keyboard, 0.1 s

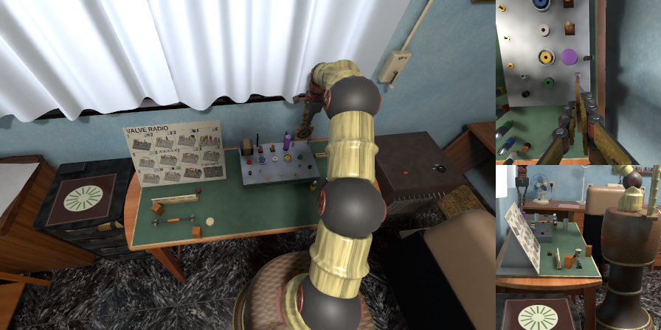R 281 758 759, 0 100 0, -12 0 99, 5. Base. Camera 959, 0 82 57, 100 0 0

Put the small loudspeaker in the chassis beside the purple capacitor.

> a1 f2 s1 l1 x5
